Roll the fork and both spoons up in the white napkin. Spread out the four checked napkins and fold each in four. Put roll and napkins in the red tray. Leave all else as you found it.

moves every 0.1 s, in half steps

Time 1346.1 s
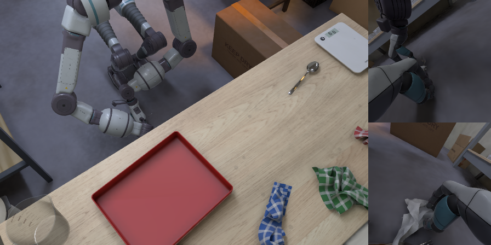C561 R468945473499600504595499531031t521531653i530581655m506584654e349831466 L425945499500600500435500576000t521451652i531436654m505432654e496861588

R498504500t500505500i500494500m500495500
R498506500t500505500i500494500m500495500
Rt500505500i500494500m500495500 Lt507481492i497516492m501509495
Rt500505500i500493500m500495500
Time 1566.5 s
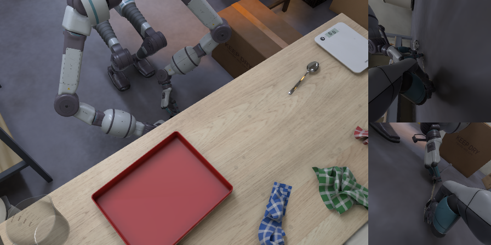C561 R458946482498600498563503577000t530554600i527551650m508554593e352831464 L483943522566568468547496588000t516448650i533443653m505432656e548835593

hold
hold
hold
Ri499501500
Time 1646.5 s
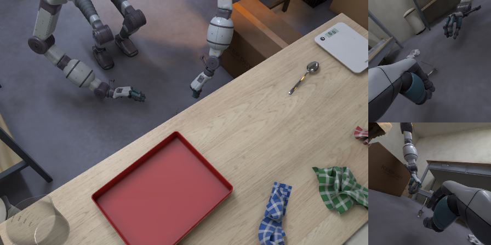C561 R426928537578561489557422475030t521533653i530583654m506584655e287848583 L516919542500600500569500572000t516449651i531440654m506435655e548774623

hold
hold
hold
hold
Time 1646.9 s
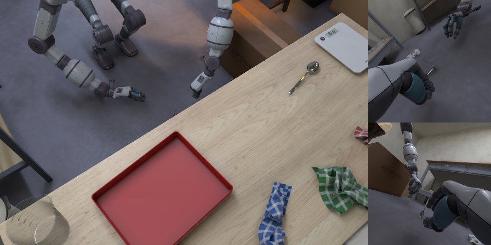C561 R426928537578561489557422475030t521533653i530583654m506584655e287848583 L516919542500600500569500572000t516449651i531440654m506435655e548774623

hold
hold
hold
hold
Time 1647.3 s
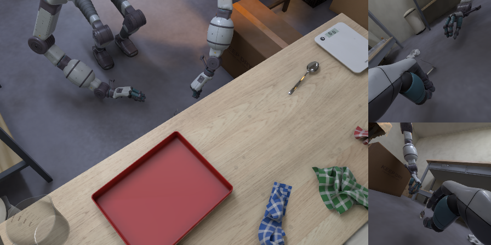C561 R426928537578561489557422475030t521533653i530583654m506584655e287848583 L516919542500600500569500572000t516449651i531440654m506435655e548774623

hold
hold
hold
hold
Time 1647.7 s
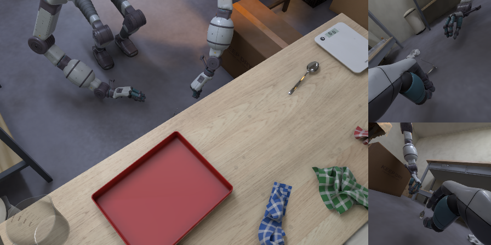C561 R426928537578561489557422475030t521533653i530583654m506584655e287848583 L516919542500600500569500572000t516449651i531440654m506435655e548774623

hold
hold
hold
hold
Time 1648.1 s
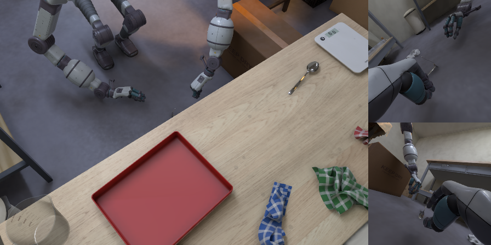C561 R426928537578561489557422475030t521533653i530583654m506584655e287848583 L516919542500600500569500572000t516449651i531440654m506435655e548774623

hold
hold
hold
hold
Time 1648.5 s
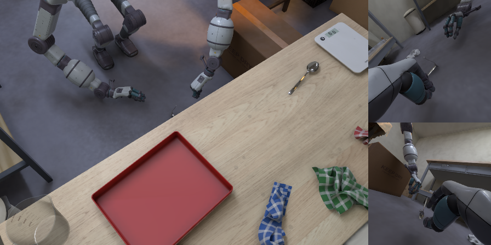C561 R426928537578561489557422475030t521533653i530583654m506584655e287848583 L516919542500600500569500572000t516449651i531440654m506435655e548774623

hold
hold
hold
hold
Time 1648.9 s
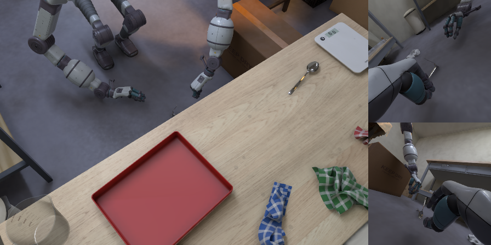C561 R426928537578561489557422475030t521533653i530583654m506584655e287848583 L516919542500600500569500572000t516449651i531440654m506435655e548774623

hold
hold
hold
hold
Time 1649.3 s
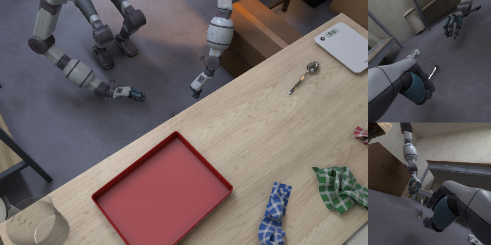C561 R426928537578561489557422475030t521533653i530583654m506584655e287848583 L516919542500600500569500572000t516449651i531440654m506435655e548774623

hold
hold
hold
hold
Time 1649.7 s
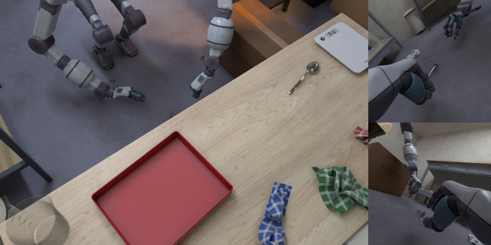C561 R426928537578561489557422475030t521533653i530583654m506584655e287848583 L516919542500600500569500572000t516449651i531440654m506435655e548774623

hold
hold
hold
hold
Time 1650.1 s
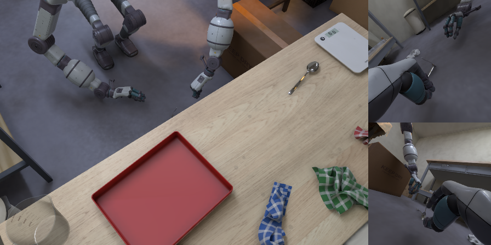C561 R426928537578561489557422475030t521533653i530583654m506584655e287848583 L516919542500600500569500572000t516449651i531440654m506435655e548774623

hold
hold
hold
hold
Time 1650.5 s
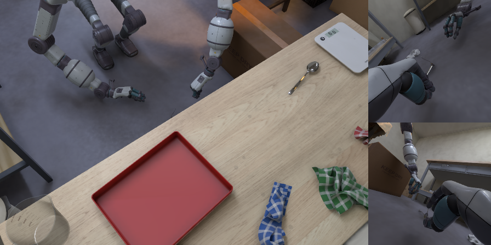C561 R426928537578561489557422475030t521533653i530583654m506584655e287848583 L516919542500600500569500572000t516449651i531440654m506435655e548774623

hold
hold
hold
hold
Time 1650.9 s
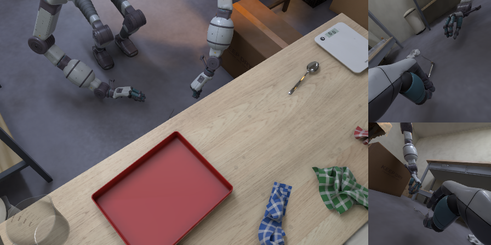C561 R426928537578561489557422475030t521533653i530583654m506584655e287848583 L516919542500600500569500572000t516449651i531440654m506435655e548774623

hold
hold
hold
hold
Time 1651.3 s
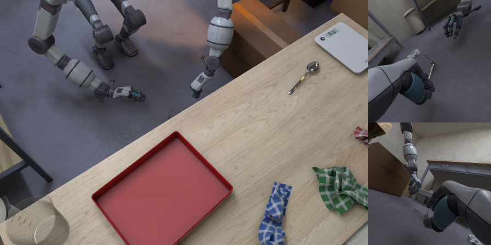C561 R426928537578561489557422475030t521533653i530583654m506584655e287848583 L516919542500600500569500572000t516449651i531440654m506435655e548774623

hold
hold
hold
hold
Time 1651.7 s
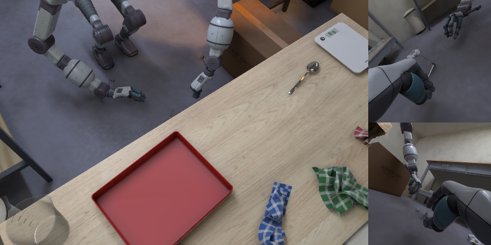C561 R426928537578561489557422475030t521533653i530583654m506584655e287848583 L516919542500600500569500572000t516449651i531440654m506435655e548774623

hold
hold
hold
hold
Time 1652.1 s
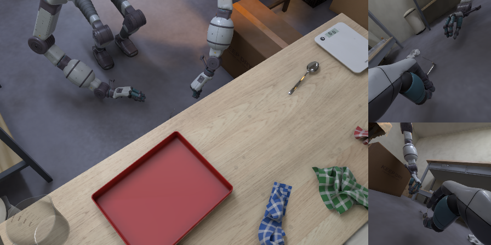C561 R426928537578561489557422475030t521533653i530583654m506584655e287848583 L516919542500600500569500572000t516449651i531440654m506435655e548774623

hold
hold
hold
hold
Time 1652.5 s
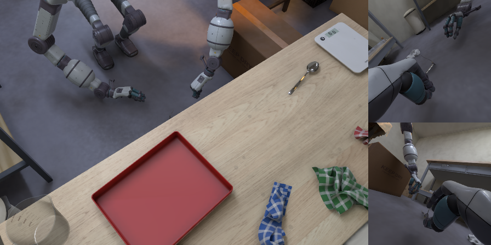C561 R426928537578561489557422475030t521533653i530583654m506584655e287848583 L516919542500600500569500572000t516449651i531440654m506435655e548774623

hold
hold
hold
hold
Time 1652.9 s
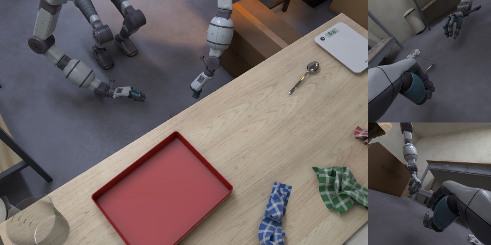C561 R426928537578561489557422475030t521533653i530583654m506584655e287848583 L516919542500600500569500572000t516449651i531440654m506435655e548774623

hold
hold
hold
L493490493500508500500
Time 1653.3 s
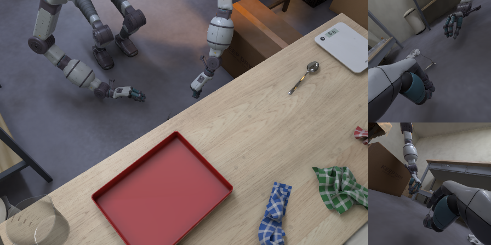C561 R426928537578561489557422475030t521533653i530583654m506584655e287848583 L516919542500600500569500572000t516449651i531440654m506435655e548774623

L485480485500514500500
L476470474500520500500
L471466469500526500500
L468462461500530500500e490484457
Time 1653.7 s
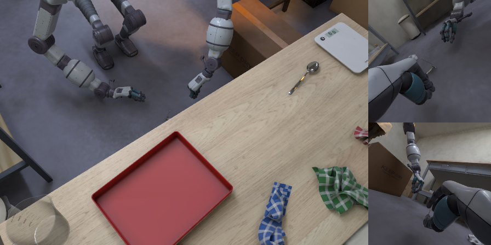C561 R426928537578561489557422475030t521533653i530583654m506584655e287848583 L511914537500600499579500562000t516449651i531440654m506435655e547769616

L464464458502532500500e489496465
L460468454502532500500e487506467
L456474452502534500500e482508456
L456482452500532500500e477506446
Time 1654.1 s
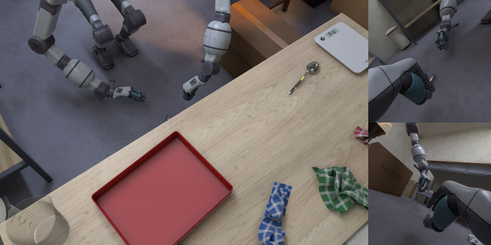C561 R426928537578561489557422475030t521533653i530583654m506584655e287848583 L503907528500600500591500541000t516449651i531440654m506435655e544769608

L455490450500530500500
L449498441500532500500
L442502432502534500500
L435504426502536500500
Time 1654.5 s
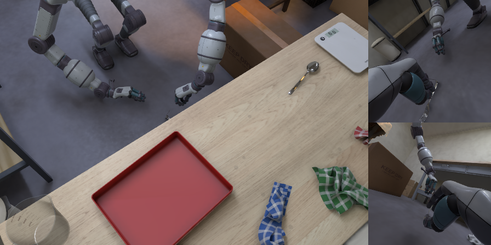C561 R426928537578561489558422475030t521533653i530583654m506584655e287848583 L492906516500600500598500518000t516449651i531440654m506435655e536772593

L431506421500536500500
L433508421500534500500
L438508428500530498500
L447510441500524498500
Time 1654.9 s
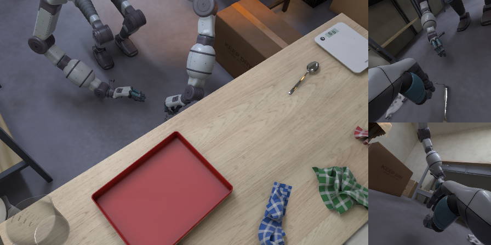C561 R426928537578561489558422475030t521533653i530583654m506584655e287848583 L478908500499600500600501494000t516449651i531440654m506435655e521779575

L460512452498518500500e446540459
L479526472500510500500e461552486
L491542487500504498500e470558501
L498572496
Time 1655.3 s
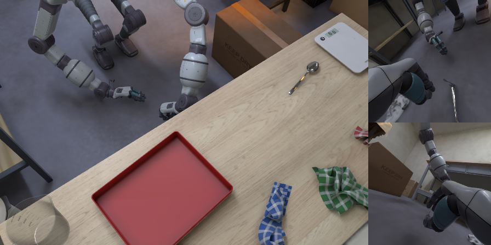C561 R426928537578561489558422475030t521533653i530583654m506584655e287848583 L473913493500600501599500485000t516449651i531440654m506435655e511789570

L498596498
L500604500
L500590502
L501556512
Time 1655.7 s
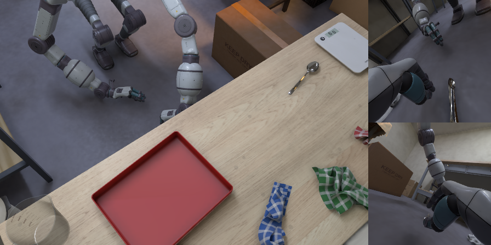C561 R426928537578561489558422475030t521533653i530583654m506584655e287848583 L473932493499600501599501485000t516449651i531440654m506435655e496806568

L502522526
L505502555
L504500583
L510500603
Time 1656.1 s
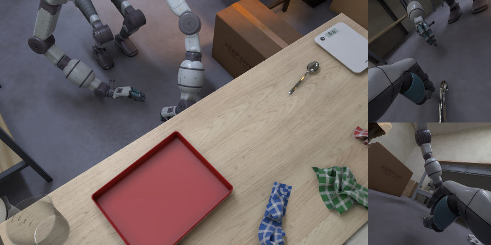C561 R426928537578561489557422475030t521533653i530583654m506584655e287848583 L473935504501600500599499485000t516449651i531440654m506435655e506804575

L514498606
L521498592e567474559
L529492571e550476543
L540470544
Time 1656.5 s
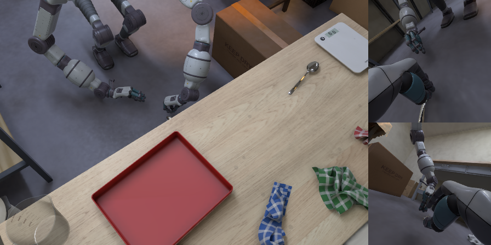C561 R426928537578561489557422475030t521533653i530583654m506584655e287848583 L477935523501600500599499485000t516449651i531440654m506435655e521798587

L548444521
L548426505
L540430498
L522456496
